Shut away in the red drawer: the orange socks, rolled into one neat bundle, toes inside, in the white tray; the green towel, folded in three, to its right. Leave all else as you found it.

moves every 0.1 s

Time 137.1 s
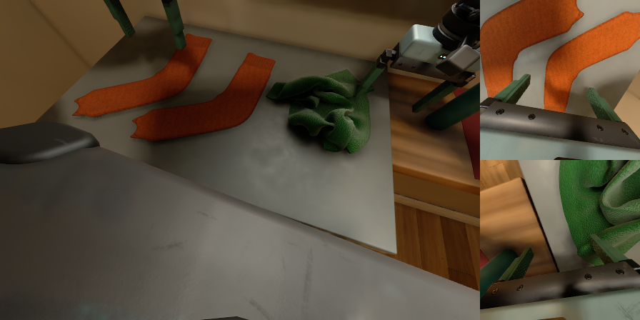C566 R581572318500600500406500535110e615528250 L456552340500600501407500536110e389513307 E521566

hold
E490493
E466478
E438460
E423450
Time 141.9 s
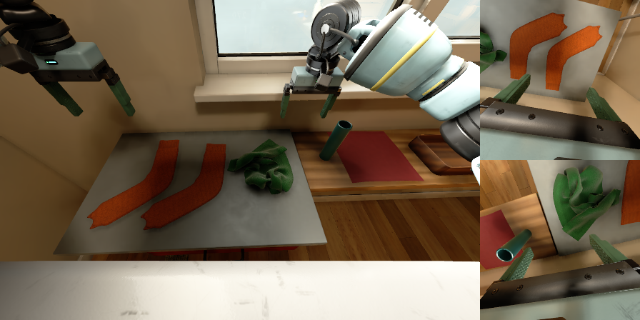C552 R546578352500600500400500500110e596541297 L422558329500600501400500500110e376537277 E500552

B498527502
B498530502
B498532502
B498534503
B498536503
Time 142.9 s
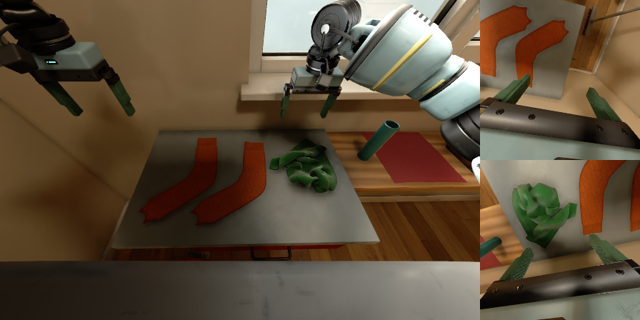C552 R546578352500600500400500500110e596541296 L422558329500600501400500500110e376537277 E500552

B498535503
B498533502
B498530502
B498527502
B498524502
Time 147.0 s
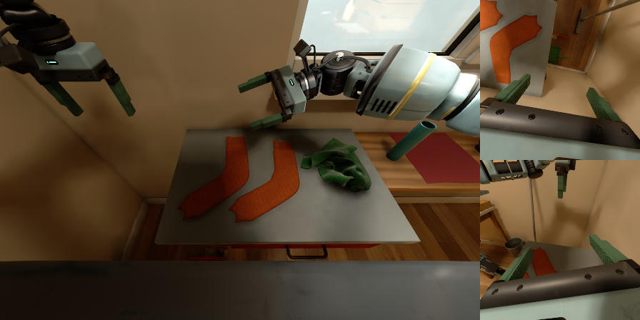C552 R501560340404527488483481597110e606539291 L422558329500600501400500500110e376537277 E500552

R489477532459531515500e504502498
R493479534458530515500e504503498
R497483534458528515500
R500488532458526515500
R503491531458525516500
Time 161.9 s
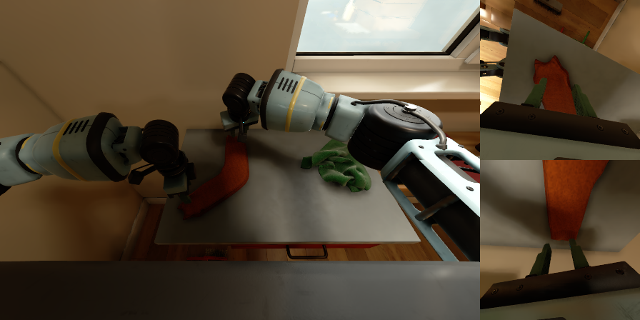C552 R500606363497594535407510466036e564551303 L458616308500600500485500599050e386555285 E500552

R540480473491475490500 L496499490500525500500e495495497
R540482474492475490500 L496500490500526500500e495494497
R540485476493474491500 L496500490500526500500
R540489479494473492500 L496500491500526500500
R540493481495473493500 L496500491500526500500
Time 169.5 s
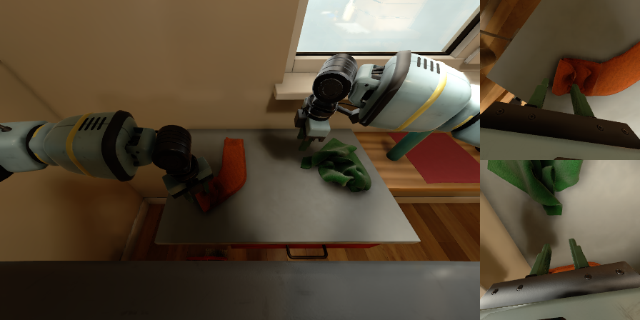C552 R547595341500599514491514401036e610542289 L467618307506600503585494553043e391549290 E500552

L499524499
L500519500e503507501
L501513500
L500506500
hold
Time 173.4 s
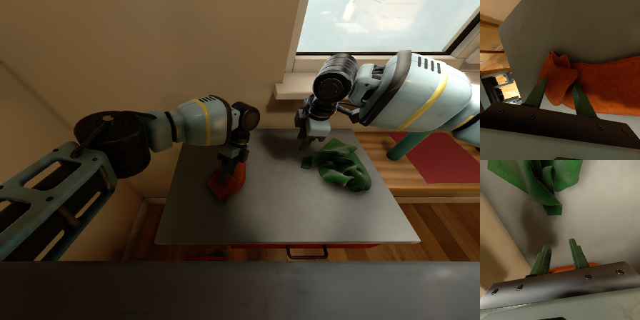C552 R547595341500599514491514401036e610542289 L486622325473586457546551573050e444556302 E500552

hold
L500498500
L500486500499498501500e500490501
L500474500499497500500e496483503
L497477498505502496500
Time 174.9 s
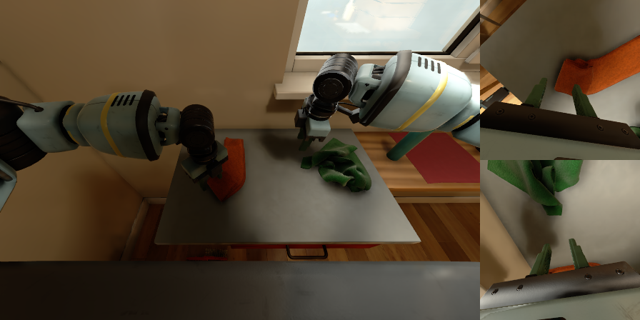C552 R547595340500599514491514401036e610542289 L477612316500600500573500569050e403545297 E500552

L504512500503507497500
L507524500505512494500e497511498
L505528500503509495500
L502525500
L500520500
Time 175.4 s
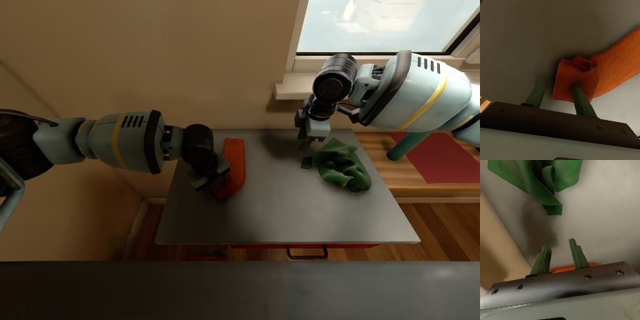C552 R547595341500599514491514401036e610542289 L479624316506600504580493559050e403550296 E500552

L500514500
L500508500
hold
hold
L500502499500500500460
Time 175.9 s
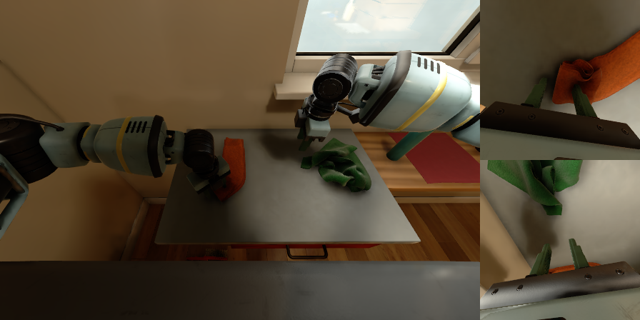C552 R547595341500599514491514401036e610542289 L479626316507600505580492559050e403553296 E500552

L500502499500500500460
L500502500499500501460
L499502499499500501465
hold
L498503499
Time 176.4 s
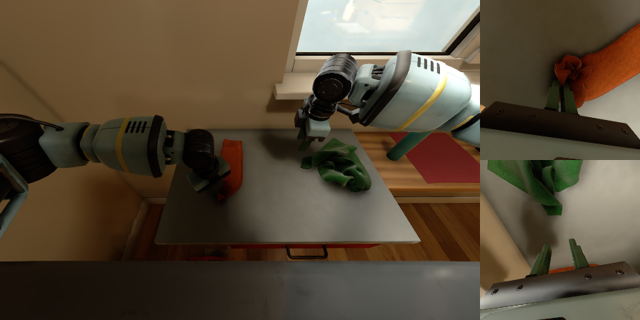C552 R547595341500599514491514401036e610542289 L479626316507600505580491559006e403552296 E500552

hold
hold
L502491505495494505500
L505479511492489509500
L509473516491486510500
L511474518492484509500
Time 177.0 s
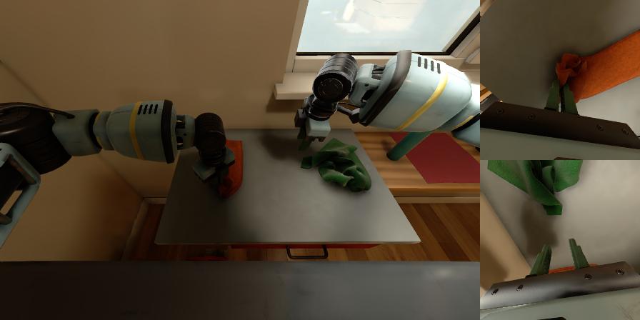C552 R547595341501599514491514401036e610542289 L481618320497600496572505570006e411549300 E500552

L513478519492481507500
L514482522493479506500
L515489524493478505500e534495506
L516495525493477504500
L516502525493476504500
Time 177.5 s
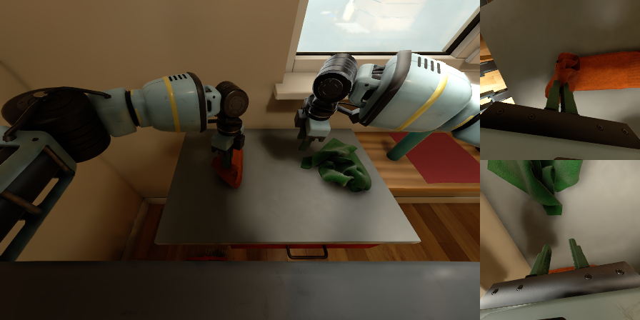C552 R547595340501599514491514401036e610542289 L489610332491597479538523589005e430546303 E500552

L515507524494476503500
L513512522495480502500
L511515519496484501500
L509519516497486501500
L507518514498489501500
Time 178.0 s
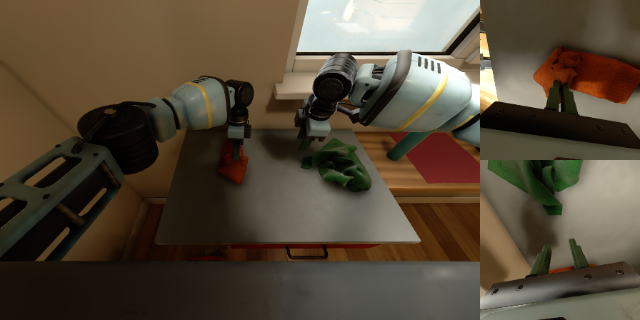C552 R547595340501599514491514401036e610542289 L495617343498594466505534594005e450553302 E500552

L504511508499493500500
L501504503
hold
hold
hold
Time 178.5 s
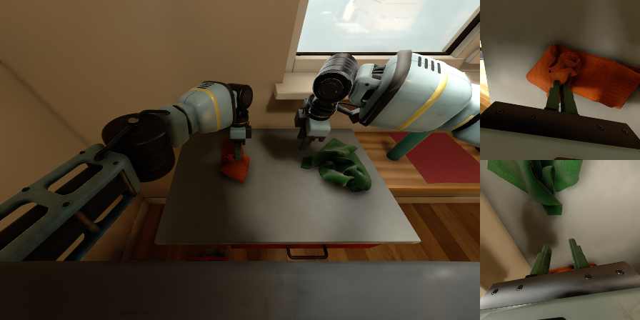C552 R547595341500599514491514401036e610542289 L496620345500594465499535594005e456556300 E500552

hold
L500500500500500500540
L500500500500500500540
L500500500500500500540
hold
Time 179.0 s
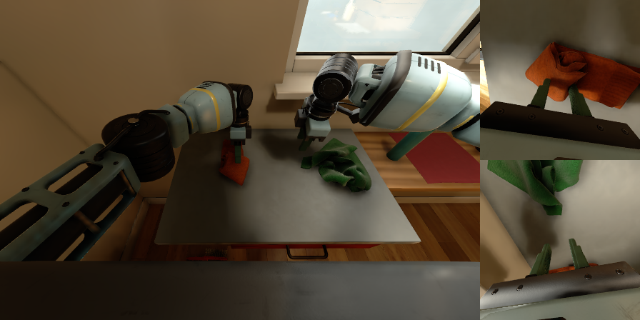C552 R547595340500599514491514401036e610542289 L496620345500594465499535594045e456556300 E500552

hold
hold
L501496500499499500500
L502483500499496500500
L502474500500496500500
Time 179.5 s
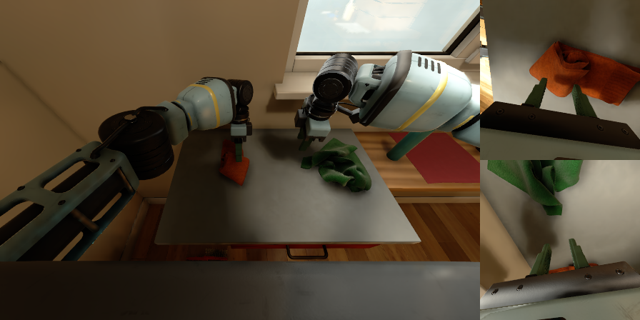C552 R547595340500599514491514401036e610542289 L497615345501594465496535594049e456554300 E500552

L497480497503502499500
L494490493506508498500e465487507
L493494491508511498500
L492495488510514498500
L490499483512517498500
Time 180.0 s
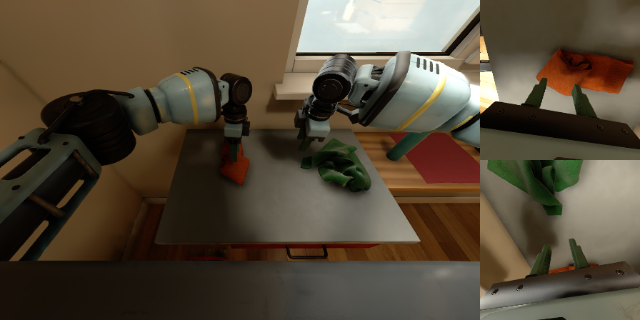C552 R547596341500599514491514401036e610542289 L494610341499598479515521597049e438548303 E500552

L487499480513519497500
L486500477514521497500
L487500477513520497500
L493500485507513498500
hold
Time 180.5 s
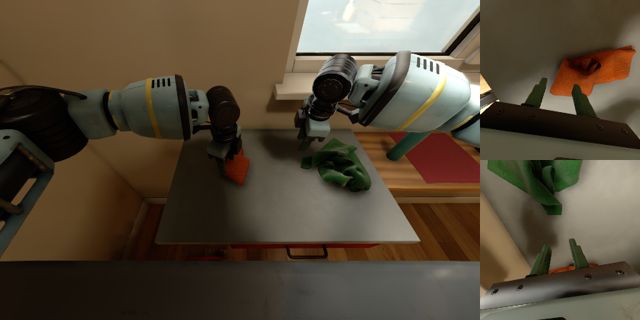C552 R547596341500599514491514401036e610542289 L488610331500600500544500590049e419544302 E500552

L501500500500500500500
L500500500e502496501
hold
hold
L502512502504507498500
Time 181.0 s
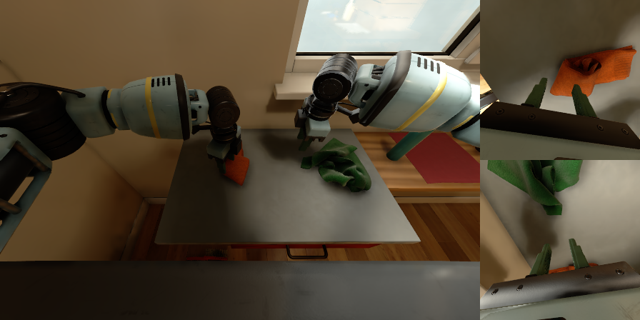C552 R547595341500599514491514401036e610542289 L488610331500600501545499589049e419543302 E500552

L503524504507513496500
L502530502505510497500
L501529501
L501524499
L500516500
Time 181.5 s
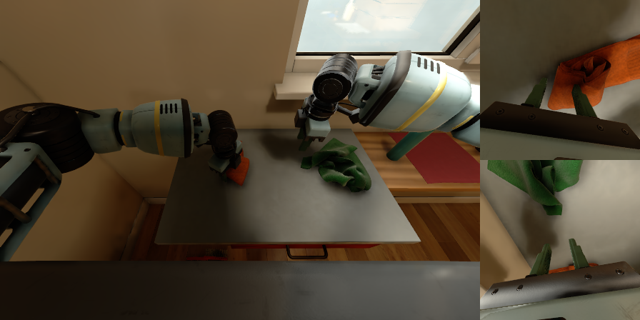C552 R547595341500599514491514401036e610542289 L489625332504600506555493583049e418551301 E500552

L500508500
hold
hold
L499502499499500500500
L499502499499500500460
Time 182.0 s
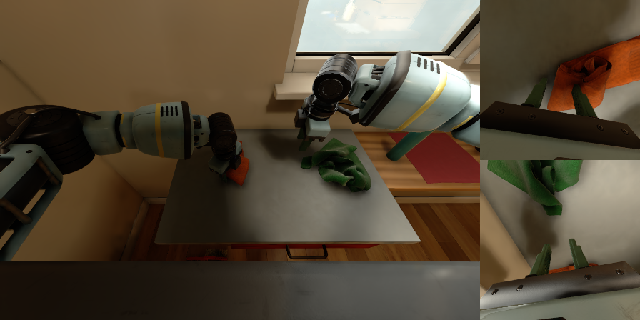C552 R547595341500599514491514401036e610542289 L489625332504600507555492583049e418552301 E500552

L499502499499500500460
L500502499499500500460
L500502500499500500472
L500501500
hold
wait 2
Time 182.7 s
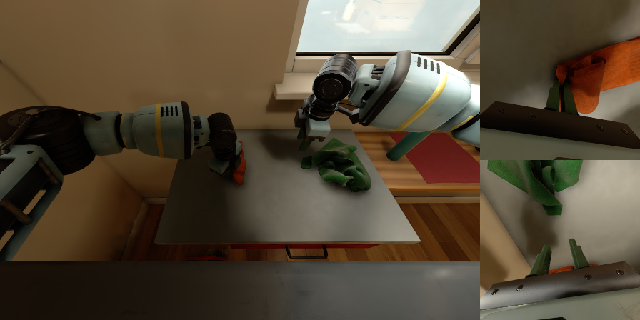C552 R547595341500599514491514401036e610542289 L489626332505600506555492583005e418552301 E500552

hold
hold
L498492486497500503500e501491501
L497483471494500505500
L498482462495500504500
L498488458
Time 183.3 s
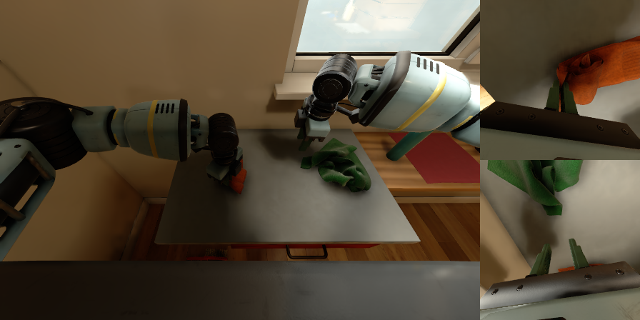C552 R547596341500599514491514401036e610542289 L488620319500600501555500584005e417548301 E500552

L498492456
L498495454e491496498
L498496452e495495499
L497497451e498497500
L498497451
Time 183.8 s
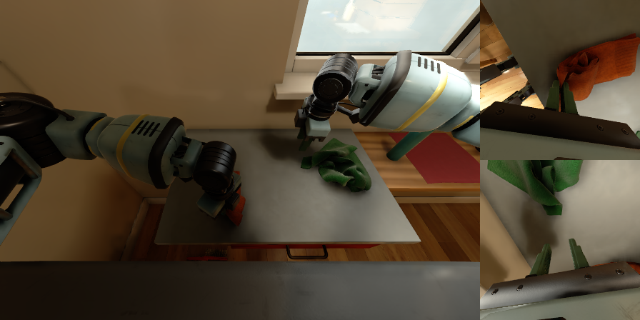C552 R547595340500599514491514401036e610542289 L487617293500600501555500584005e413546300 E500552

L498496453
L498492458
L498490466
L499486480
L500482495499499501500
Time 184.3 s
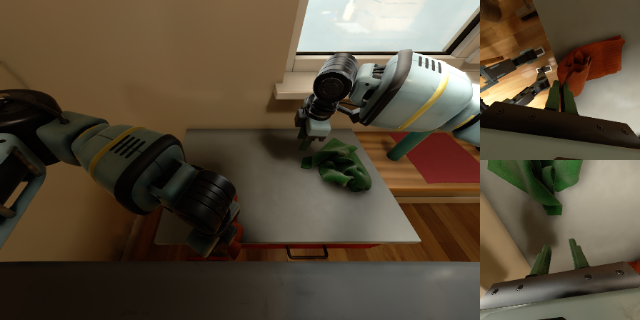C552 R547595340500599514491514401036e610542289 L486611276500600501555500584005e415545301 E500552

L500482510496492502500
L500484521493485503500
L500488528490479503500e493494497
L500493531489476504500
L500498533490476503500
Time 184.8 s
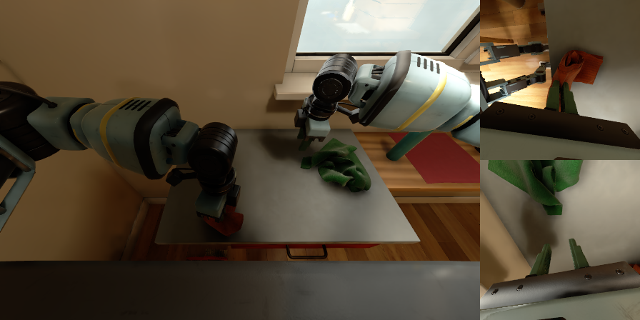C552 R547596341500599514491514401036e610542289 L486605289497599484524516596005e412542300 E500552

L500503533491476503500
L501507531491476502500
L501512528492477500500
L500516525494482500500
L500519521496487500500e500510500
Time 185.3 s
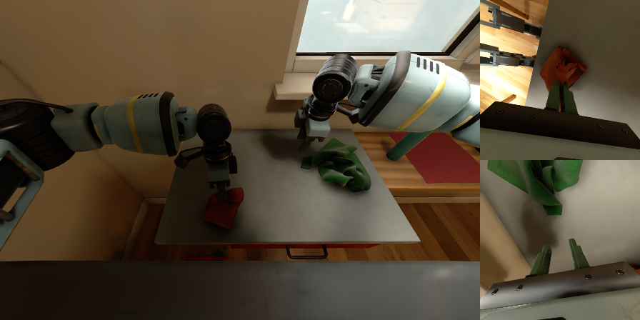C552 R547595341501599514491514401036e610542289 L486611305504595469486531594005e411548300 E500552

L500521517497489499500e501510500
L500520513498490499500
L500512508499494500500
L500505503
hold
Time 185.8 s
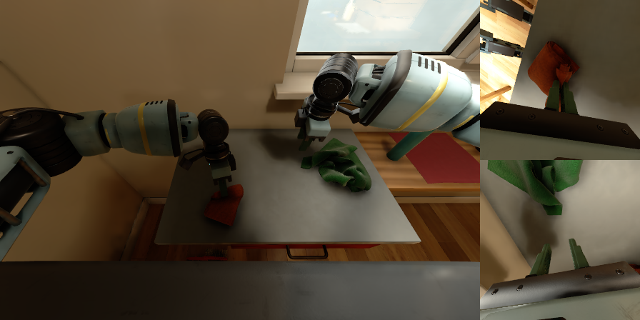C552 R547595341500599514491514401036e610542289 L486618309508594467475534591005e412552299 E500552

hold
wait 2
L500500500500500500540
L500500500500500500540
L500500500500500500540
L500500500500500500527
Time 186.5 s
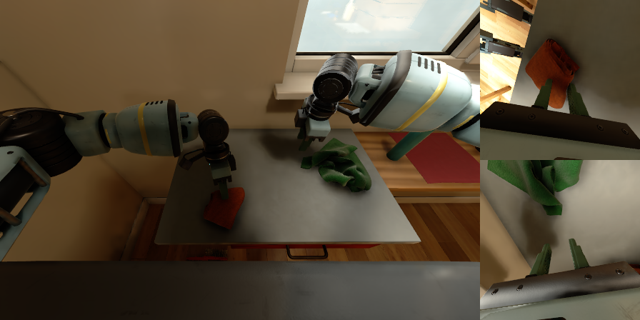C552 R547595341500599514491514401036e610542289 L486618309508594467476534591038e412552299 E500552

hold
hold
L500493502499499500500
L501479505498496499500
L503470509501498499500
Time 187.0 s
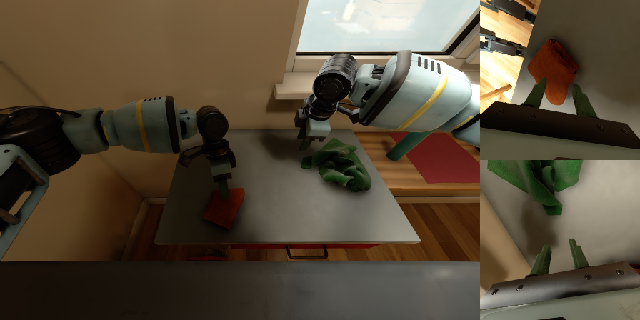C552 R547595340500599514491514401036e610542289 L486614310510594466474535590050e412551299 E500552

L504471513507506500500
L505474515512513501500
L507478517516516502500e513476504
L508479519517518502500e512476503
L508480519517519502500e511479502
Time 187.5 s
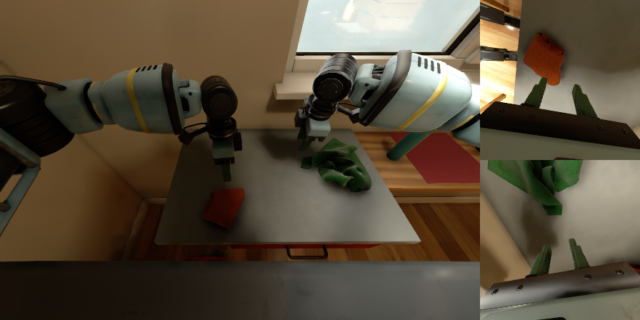C552 R547595341500599514491514401036e610542289 L490600319503599487495513599050e416539301 E500552

L506484515514515502500
L503492508508507501500
L501499502502502500500
hold
L500500500
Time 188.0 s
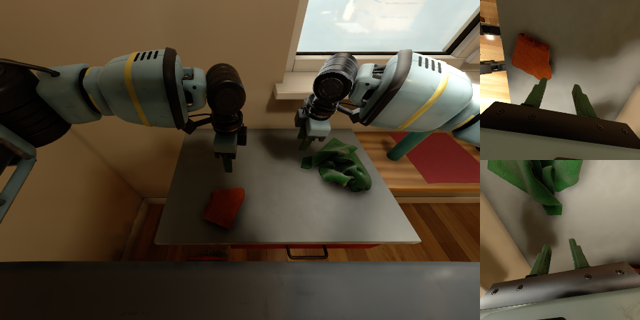C552 R547595340500599514491514401036e610542289 L491595323500600500509500600050e418535301 E500552

B500499500
B500496500
B500492500
B500488500
B500483500
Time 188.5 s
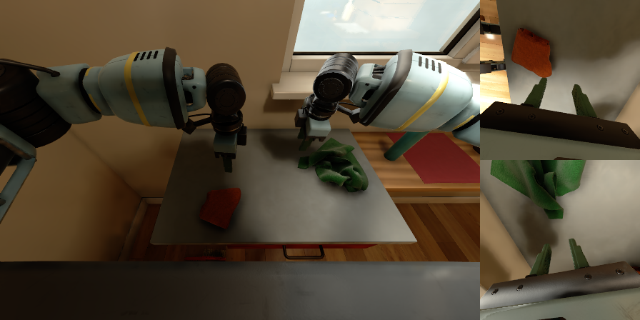C552 R547595340501599514491514401036e609542289 L491595323500600500509500600050e418535301 E500552

B500479500
B500475500
B500472500
B500469500
B500467500
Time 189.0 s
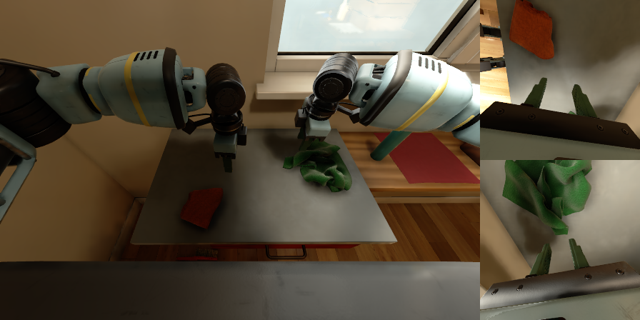C552 R547595340501599514491514401036e608542289 L491595323500600500509500600050e417535301 E500552

B500466500
B500464500
B500463500
B500462500
B500463500
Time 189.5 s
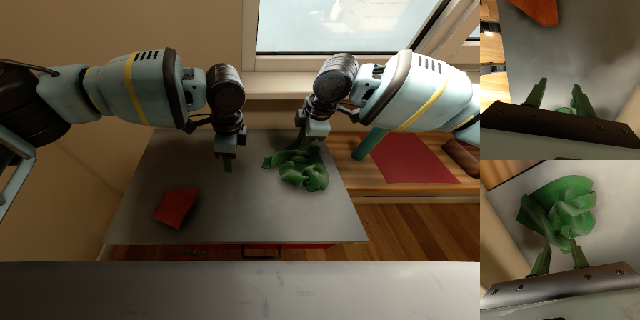C552 R547595340500599514491514401036e608542289 L491595323500600500509500600050e416535301 E500552

B500464500
B500465500
B500466500
B499469500
B499472500
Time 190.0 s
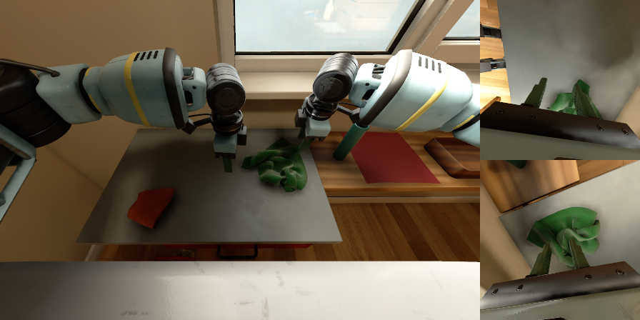C552 R547595340500599514491514401036e608542289 L491595323500600500509500600050e416535301 E500552

B500475500
B500478500
B500482500
B500486500
B500491500
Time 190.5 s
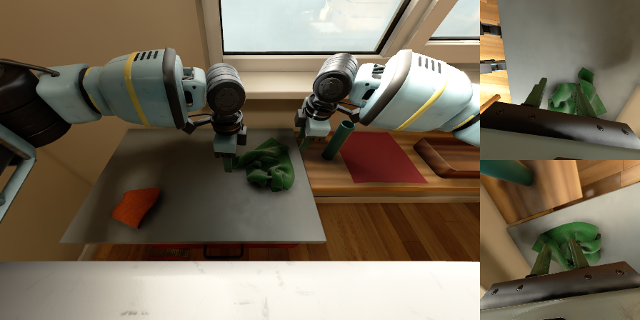C552 R547595340500599514491514401036e609542289 L491595323500600500509500600050e417535301 E500552

B500495500
hold
hold
hold
R496505509503490494500 L497507506500503497484
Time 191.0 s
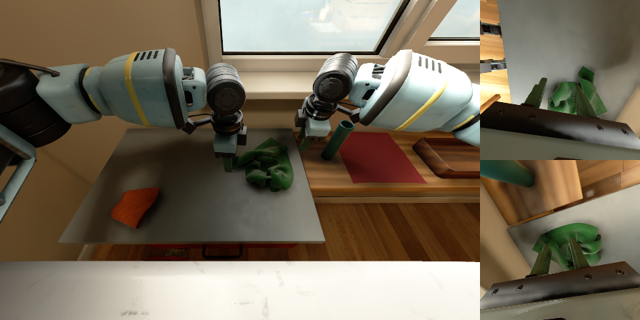C552 R547595341501599514493514401036e610542289 L491595323501600500509500600050e418535301 E500552

R492509518507480489500 L494513512499507494500
R489511522508476487500 L492517515499508492500
R489511522507476487500 L492516515499507492500
R488513522506477486500 L493516513499507493500
R486514523505478485500 L493515513500508493500
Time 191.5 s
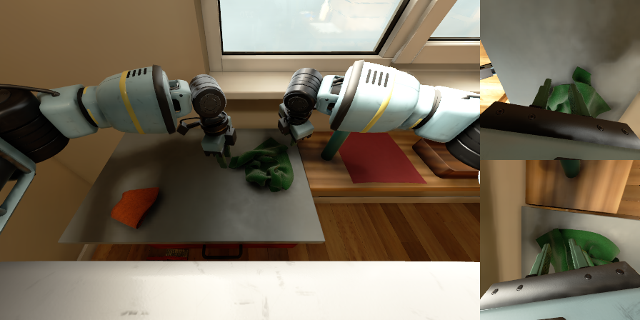C552 R541602353516594531540522411036e599542295 L487604331514599497523500597034e411543300 E500552

R483517524502480482500e461499516 L493515514500508492500
R481519525499483479500 L492515514499507492500
R479519526497484478500 L492516514499507492500
R480520524497486479500 L493515513500507493500
R487512515499491487500 L497509507500505496500
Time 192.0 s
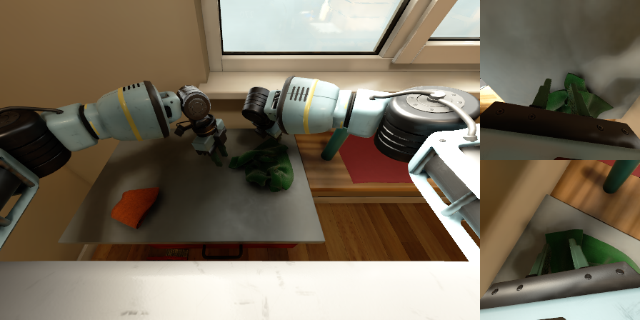C552 R530612366539584536569498428036e572545303 L483612338526596493536497593034e407551298 E500552

R496503505500497495500 L499502502
L501499500
hold
hold
hold
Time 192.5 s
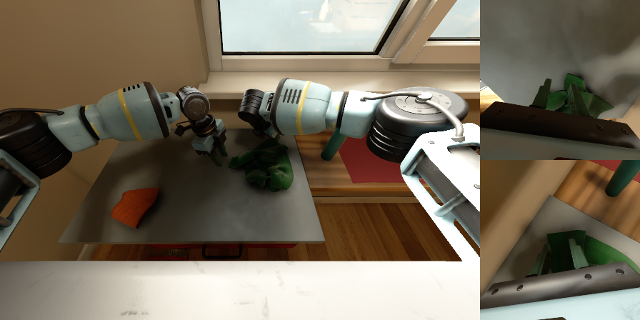C552 R530612367541584537570497429036e569546303 L483612338527596493537497593034e407552298 E500552

R500501500
R500502500
R499501500
hold
hold
hold
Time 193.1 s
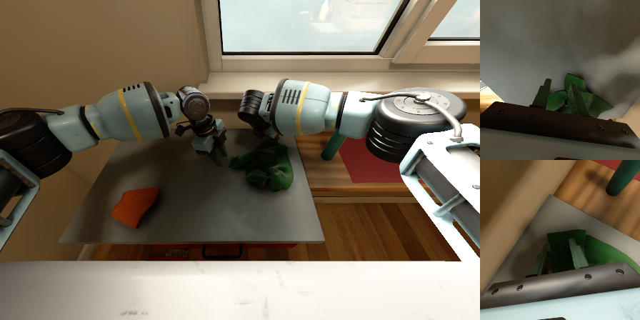C552 R530612367541584537570497429036e568546303 L483612338526596493537497593034e407552298 E500552

R502511511499504501500 L512513504500502500500
R504523522499507501500 L523526507500503500500e526511507
R503527523 L522529506
R501523519 L513523504500501499500
R500518510 L506518500
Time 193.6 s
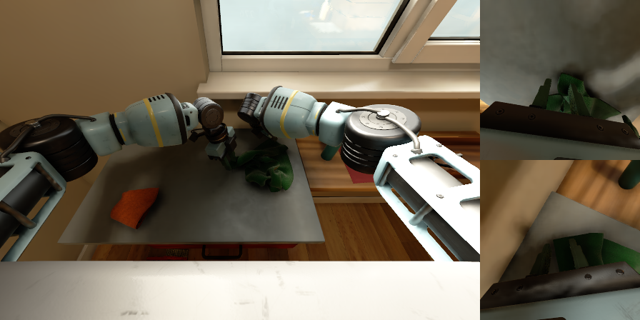C552 R531622375542584533565497424036e558554302 L491623340527596492540497592034e416557299 E500552

R500515503 L502514499
R500508501 L500507500
hold
hold
hold
R500501500500501500464 L500502500500500501466
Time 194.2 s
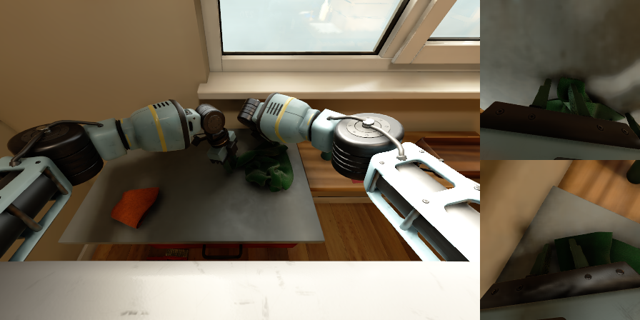C552 R531626376542584533566497425036e556557302 L492626341527596492540496592034e417560300 E500552

hold
R500501500500500500500
L499502499
hold
R500501501
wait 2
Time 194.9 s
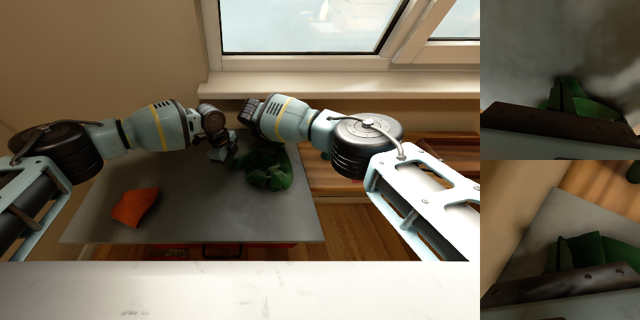C552 R531626376543584533565497424004e556557302 L492626341527596493540496592003e417559300 E500552

R499487491 L495489499
R498473482 L491474498
R498463479502503502500e527471503 L489463499501498501500e484477499
R496460479504507505500 L486460500503495502500e482473498
R494456481507511508500 L482456502506492503500
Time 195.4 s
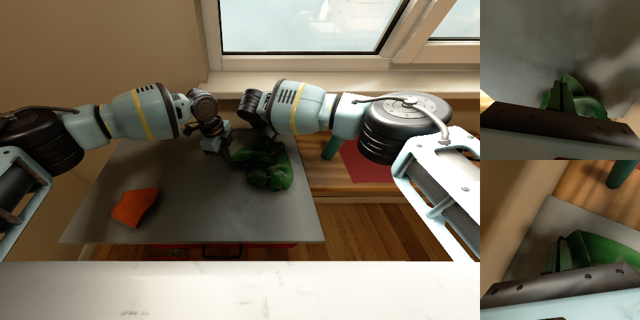C552 R530612368541584535562502421004e567546303 L487612340525597496537495593003e411551299 E500552

R492453484509513510500 L480453503508490504500
R491450486509513511500 L479451505508491504500
R491449488508512510500 L479450507508492503500e481470491
R490448490507511508500 L480449509509493501500e484469491
R488448492506510508500 L481448510510493501500
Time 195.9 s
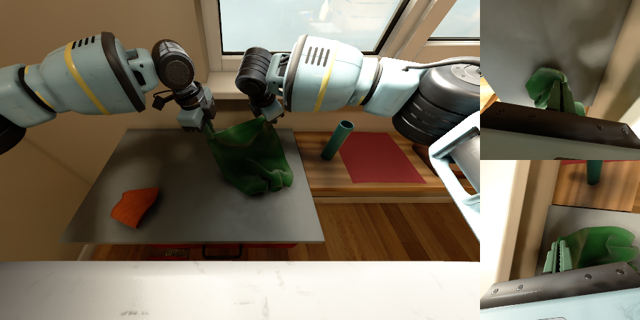C552 R525585360534585540541525412003e574534302 L476585343520597515522481596003e400535295 E500552

R489449493506510508500e499473496 L482449510510494501500
R490449495506510508500 L484449512510494500500
R492449497507509507500 L485450513510494499500
R493450499507508506500 L486450515510495499500
R495451501507507506500 L487451516510495500500e498478492
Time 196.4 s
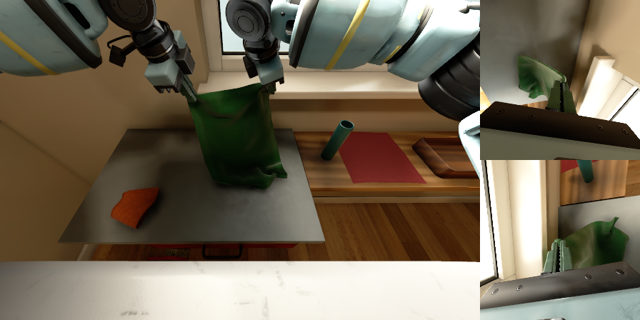C552 R520557358529585545521540411003e573520300 L467557349518592535512463592003e395523290 E500552

R496451503508507506500 L488451516509495500500e500476492
R498451504508507506500 L489451517509495499500
R498453504508507506500 L489453517509495499500
R498449505509507506500e492476491 L489450517510495499500
R497455504508506505500e490477491 L490455515510495499500
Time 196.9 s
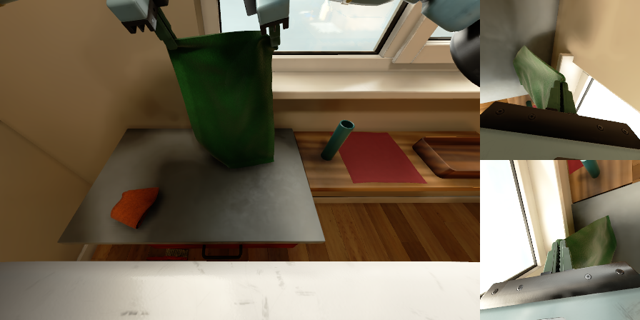C552 R518530360526581553504554416003e569509296 L461531358515585551503448585003e396512287 E500552

R498472502505504503500 L494471509
R500491501 L498491503
hold
hold
L499500500
